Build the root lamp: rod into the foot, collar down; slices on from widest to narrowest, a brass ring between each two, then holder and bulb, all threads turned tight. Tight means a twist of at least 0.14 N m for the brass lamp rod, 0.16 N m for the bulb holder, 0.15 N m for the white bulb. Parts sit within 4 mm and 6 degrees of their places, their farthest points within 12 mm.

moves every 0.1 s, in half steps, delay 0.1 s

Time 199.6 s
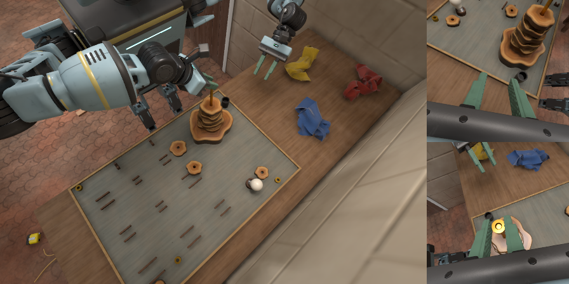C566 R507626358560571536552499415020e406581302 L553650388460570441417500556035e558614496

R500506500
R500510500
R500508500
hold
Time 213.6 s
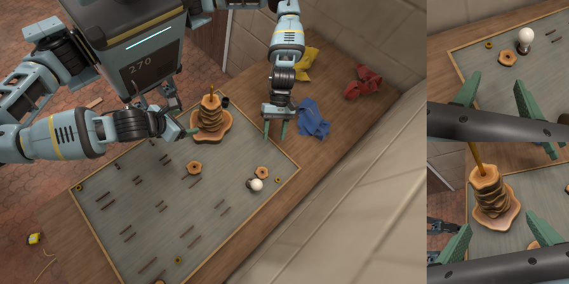C566 R485645332553571547567499426087e380602293 L567671328502571429400500497053e566605439

R434514429500528500500 L524528405499468498500
R441518437500526502500 L521532417500470498500
R453514448500518502500 L520522433498478500500
R465508463500510502500 L516514450498486500500
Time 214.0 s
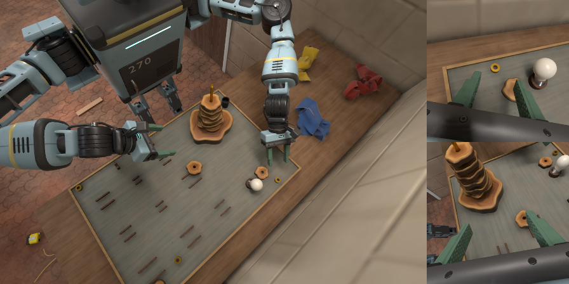C566 R470649316562570534549499413087e359607297 L572678308518571432403500474053e558610416

R484504482 L510508474
hold
R500500500500500500500
hold
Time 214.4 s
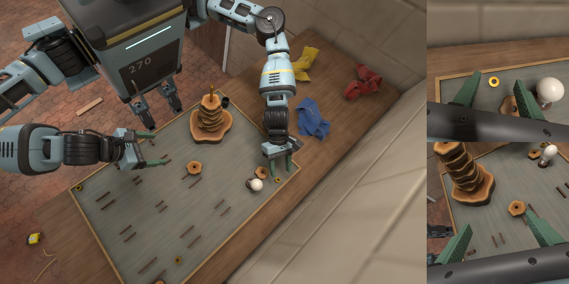C566 R465650311563571531545500411087e354609299 L574680301523570433405500468053e554614409

L500502498500500500478
L507516487
L512532476
L509544479
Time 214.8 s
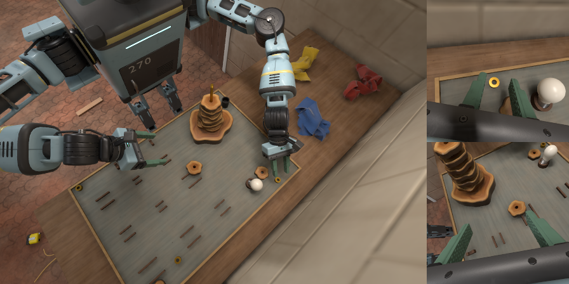C566 R465650311563571531545500411087e353609299 L574681300523570433405500468031e554616408

L505548487
L503542495
L500530500
L502514500
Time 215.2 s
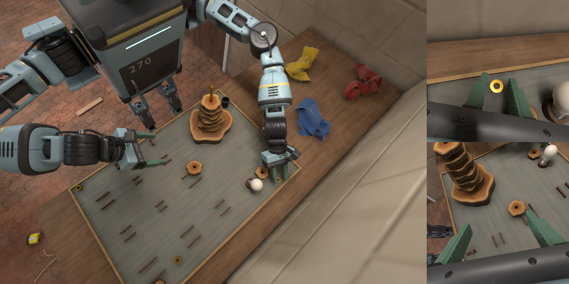C566 R465650311563571531545500411087e353610299 L576691297522571433405500469031e551624404

hold
L500500500
hold
L500500500500500498468
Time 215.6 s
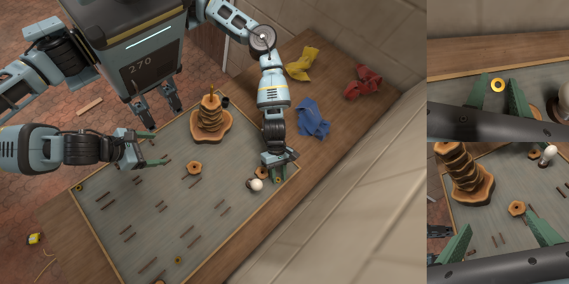C566 R465650311563571531545500411087e353609299 L576693297523570433405500469031e550625403

hold
hold
hold
hold
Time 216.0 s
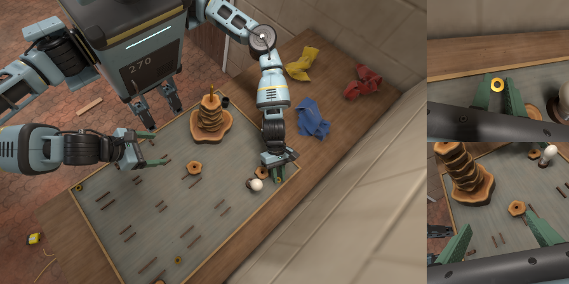C566 R465650311563571531545500411087e353610299 L576693297523570433405501469021e550625403

hold
L500496500
L498474501
L495450505500502500500
L477436519500512500500e525446533
L456434537500524502500e535440551
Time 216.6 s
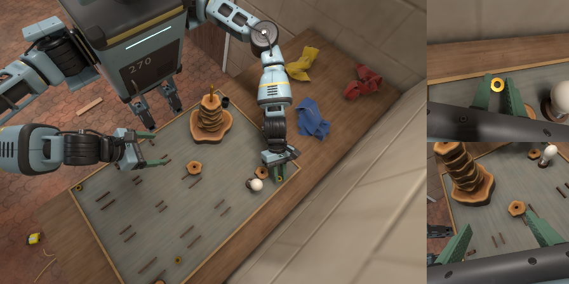C566 R465650311563571531545500411087e353609299 L575688297523570433405501469021e552621405

L445432549501530502500
L439430551502532500500
L434434554500532500500
R500502500 L432434554500532502500
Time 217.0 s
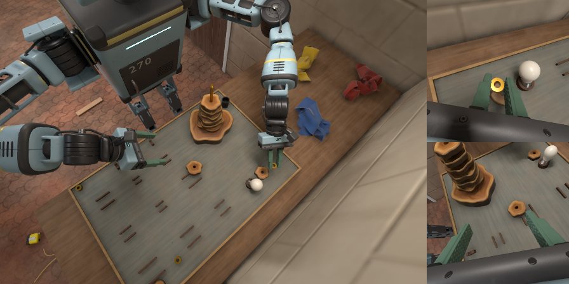C566 R465650311563571531545500411087e353610299 L564673307509571430401501489021e559609418

L434432554500532502500
L434432554500532500500
L434432552502534500500
L434434552502534500500e508480547
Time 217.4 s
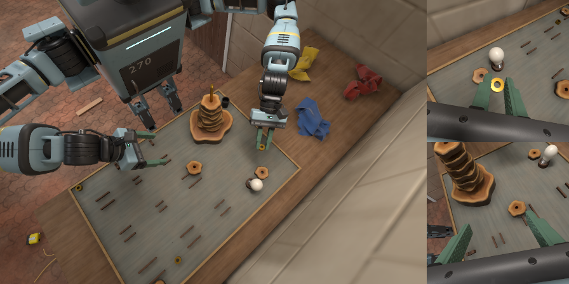C566 R465650311563571532545500411087e353610299 L550658319492570429401501512021e563602432

L434434554500532502500
L434432554500532502500
L436432555500534500500
L436432555500534500500
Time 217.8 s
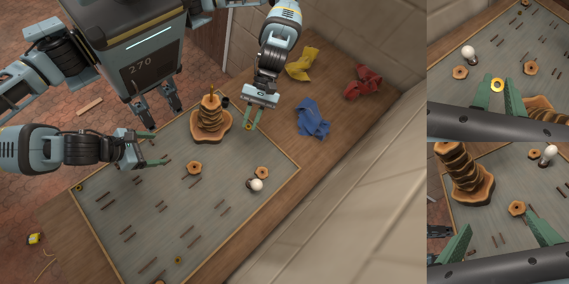C566 R465650311563571532545500411087e353610299 L535643331475571434407500536021e565599442

L434432554501532502500
L434432554501532502500
L433434556500534500500e496484516
L433442556500530500500e494478515
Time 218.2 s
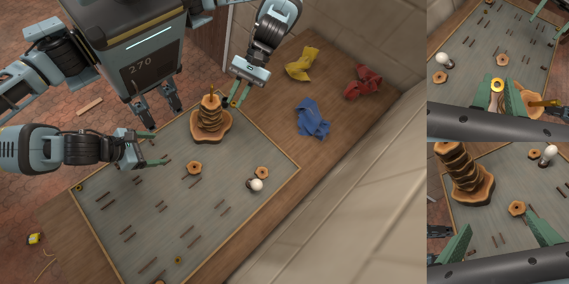C566 R465650311563571532545500411087e353610299 L521629343460571442418500557021e565597448

L436462553500520500500
L444486546
L464504531
L482520514
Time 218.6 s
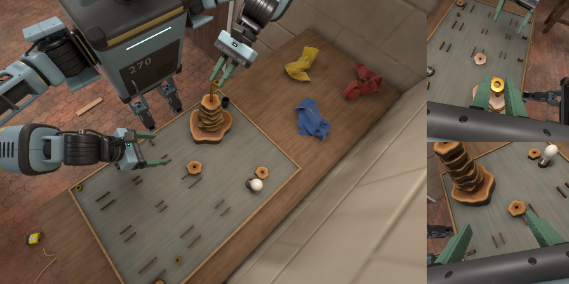C566 R465650311563571531545500411087e353610299 L508620354452571448427501569021e564593452

L495516505
L500506500
L500502500
hold
